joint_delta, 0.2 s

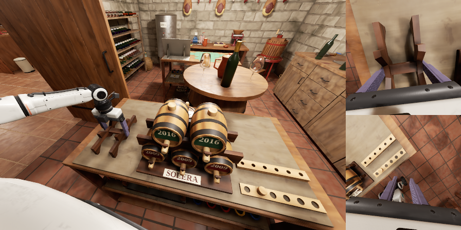R joints 133 86 -108 122 106 -109 78, 319 -390 270, 0 0 -100, -64 -77 0, 42. L joints 76 74 -90 90 86 -76 26, 436 470 43, 0 0 -100, 16 -99 0, 112. Torso joints 399. Base. Head 20 42. Camera 149 29 555, 70 25 -67, 34 -94 0

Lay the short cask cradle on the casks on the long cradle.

L500500500500500500500490 B500500500
